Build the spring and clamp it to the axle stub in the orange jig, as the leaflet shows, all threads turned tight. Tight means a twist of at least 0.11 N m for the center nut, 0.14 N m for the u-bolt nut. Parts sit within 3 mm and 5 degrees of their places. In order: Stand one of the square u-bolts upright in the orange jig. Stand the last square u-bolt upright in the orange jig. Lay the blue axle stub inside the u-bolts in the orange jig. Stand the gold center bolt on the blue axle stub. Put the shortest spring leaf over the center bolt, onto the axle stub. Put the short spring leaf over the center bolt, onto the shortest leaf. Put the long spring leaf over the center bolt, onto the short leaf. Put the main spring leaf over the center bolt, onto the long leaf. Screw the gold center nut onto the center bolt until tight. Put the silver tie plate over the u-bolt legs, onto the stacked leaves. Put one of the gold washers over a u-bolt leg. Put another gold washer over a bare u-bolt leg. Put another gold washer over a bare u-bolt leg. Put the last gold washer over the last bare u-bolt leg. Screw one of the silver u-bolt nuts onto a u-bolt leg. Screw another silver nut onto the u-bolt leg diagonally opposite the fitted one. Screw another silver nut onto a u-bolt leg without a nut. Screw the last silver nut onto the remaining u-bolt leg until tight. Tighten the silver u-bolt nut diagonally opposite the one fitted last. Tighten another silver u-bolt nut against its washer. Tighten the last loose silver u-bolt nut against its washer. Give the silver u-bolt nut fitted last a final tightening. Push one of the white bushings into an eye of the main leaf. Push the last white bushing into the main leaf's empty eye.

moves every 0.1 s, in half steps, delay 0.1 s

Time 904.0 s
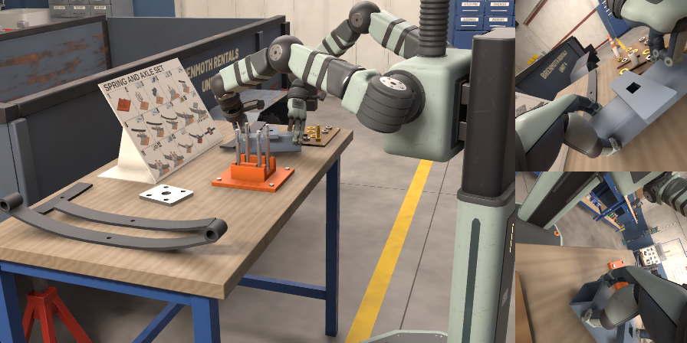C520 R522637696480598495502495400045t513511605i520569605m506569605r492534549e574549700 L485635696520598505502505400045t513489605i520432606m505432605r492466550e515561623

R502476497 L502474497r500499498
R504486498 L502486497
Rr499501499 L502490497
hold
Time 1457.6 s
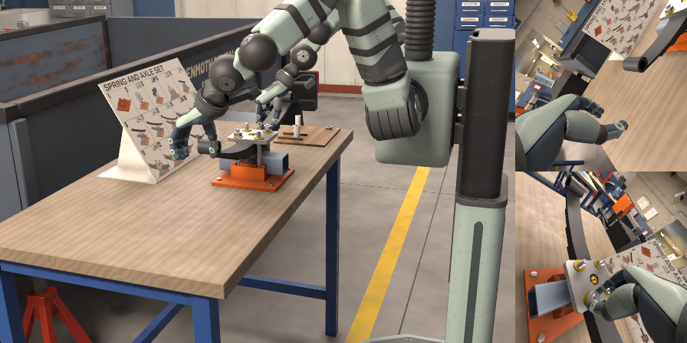C520 R502613647497600500402497483006t512527604i513553605m506538553r492536547e568533698 L465598546499600500582501442040t537478603i517425605m506425607r489426602e539513545

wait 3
R500500496t503513496i502489497
R499498497500498500500t501503499i501497499
R499496497500494500500t500499500i500501500
R501494498498482499500
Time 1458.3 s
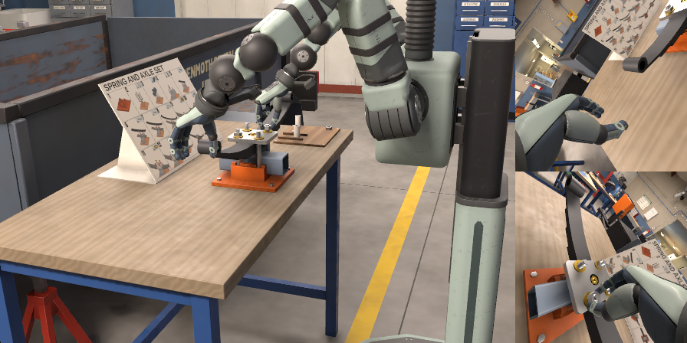C520 R502613647497600500402497483006t511527605i513553605m506538553r492536547e568533697 L465598546499600500582501442040t537478603i517425605m506425607r489426602e539513545

R503492499498448499500i500501500
R503492499500414500500t501500500i500501500
R502494504499396502500t501497500i500504500e504550545
R501496503499392502500t501494499i500505500m500499503r500499503
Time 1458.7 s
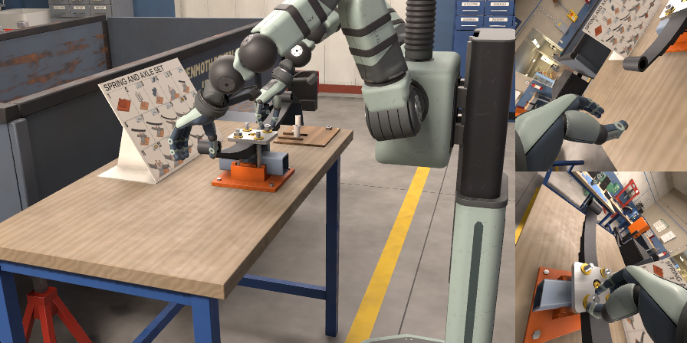C520 R502612646498600499410498457009t511524605i513555605m506538553r492536547e571538705 L465598546499600500582501442040t537478603i517425605m506425607r489426602e539513545

R500500500499390502500t501494499m500500505r500498505
R501502498500390500500t501497499i500501500m500500505r500498507
R501500498500392500500t500499500m500500505
R503502499500392500500m500499504r500500504
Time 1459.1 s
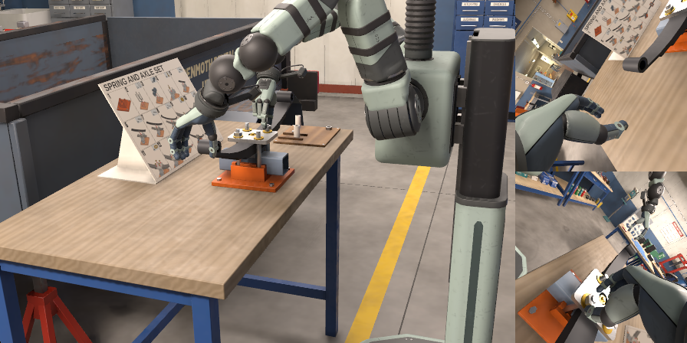C520 R501611647500600497476497403017t513519604i513559605m506538557r492534551e565543705 L465598546499600500582501442040t537478603i517425605m506425607r489426602e539513545

R504504500500392500500m500499503
R504506500500398500500t500501500m500500503
R503504499500430500500
R504500500500466500500
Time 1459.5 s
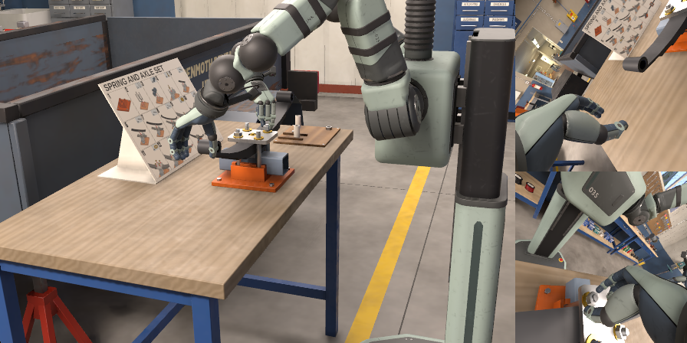C520 R501612647502600497543496410016t513519604i513559605m506536561r492534555e550540687 L465598546499600500582501442040t537478603i517425605m506425607r489426602e539513545

R505498503500488500500
R505500503
hold
hold
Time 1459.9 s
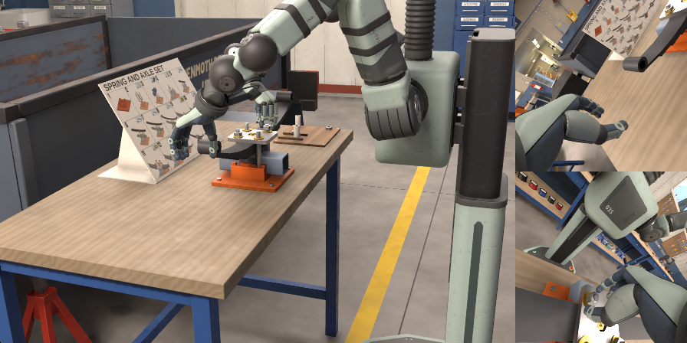C520 R501612647503600497564496423016t513519604i513559605m506537562r492534555e548539682 L465598546499600500582501442040t537478603i517425605m506425607r489426602e539513545

hold
hold
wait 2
R503498502
R504496505
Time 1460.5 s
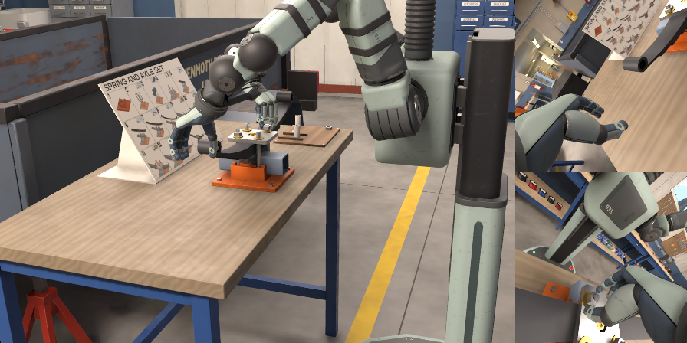C520 R501613647504600497564495423016t513519604i513559605m506537562r492534555e548539682 L465598546499600500582501442040t537478603i517425605m506425607r489426602e539513545

hold
hold
hold
R502500501500484500500t500502500i500498500
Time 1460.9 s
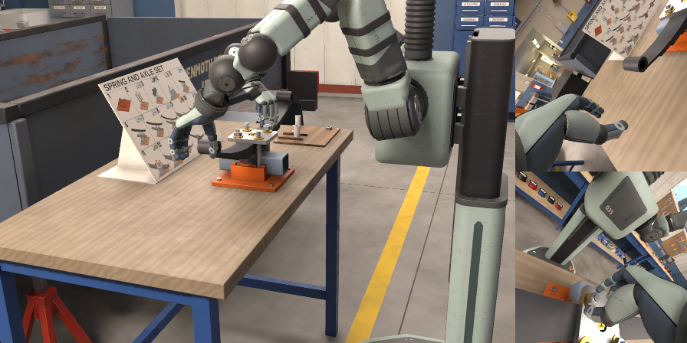C520 R502612647503600497564496423016t513519604i513559605m506537562r492534555e548539682 L465598546499600500582501442040t537478603i517425605m506425607r489426602e539513545

R502502501499470502500t500504500i500496500
R503502499499476502500
R503500499500492500500t500504500i500496500
R503498502t500503500i500496500
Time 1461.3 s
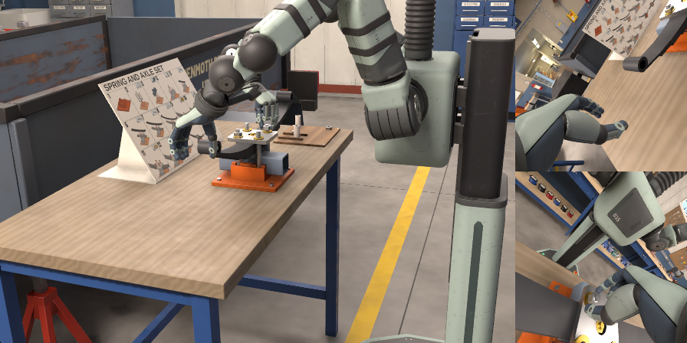C520 R501613647503600497574495433012t513522604i513556605m506537562r492534555e546539678 L464598546499600500582501442040t537478603i517425605m506425607r489426602e539513545

R503498502500504500500t500503500i500496500
R503498502500512500500t500503500i500499500
R502500501500524500500t501505499i501494499m500500499
R503500499500558500500t501512497i502488496m500500497r500500498
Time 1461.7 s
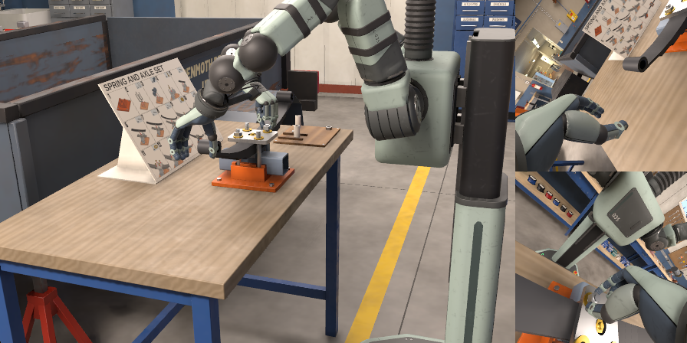C520 R502613647504600497572495430008t513524604i513554606m506537562r492534555e547539679 L465598546499600500582501442040t537478603i517425605m506425607r489426602e539513545

R504502500500596500500t502517494i503482493e552522605
R505500503500614500500m500500497r500500497
R505500503500616500500t502519494i502483494m500500497
R503500499500616500500t503517494r500500498
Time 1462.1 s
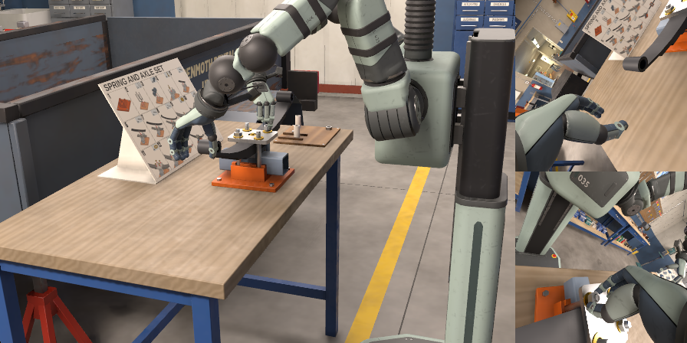C520 R502613647502600497530496405006t512526604i514552605m506537560r492534553e556542697 L464598546499600500582501442040t537478603i517425605m506425607r489426602e539513545

R503500499500618500500i503482493m500500497r500500498
R501500498500618500500r500500498
R501500498500616500500
R503500499500610500500m500500498r500500498e500464471
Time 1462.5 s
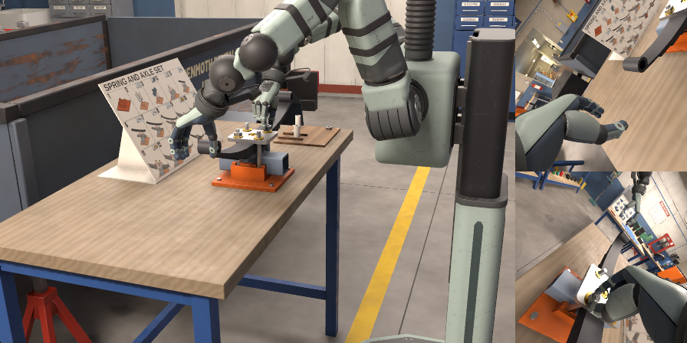C520 R502613647499600497447497415006t512526604i513552605m506537557r492534551e570543708 L465598546499600500582501442040t537478603i517425605m506425607r489426602e539513545

R501500498502604501500
R501500498501574503500
R501500498501532503500t504517494m500500498r500501499
hold
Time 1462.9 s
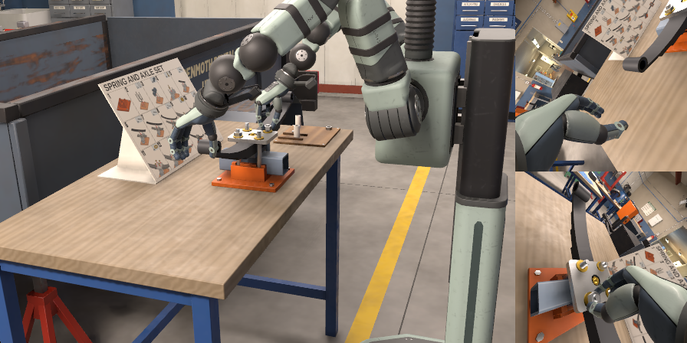C520 R502613647497600500403497476006t512526604i514552605m506537555r492534549e568534699 L465598546499600500582501442040t537478603i517425605m506425607r489426602e539513545

hold
hold
Rm500501500r499501499
hold
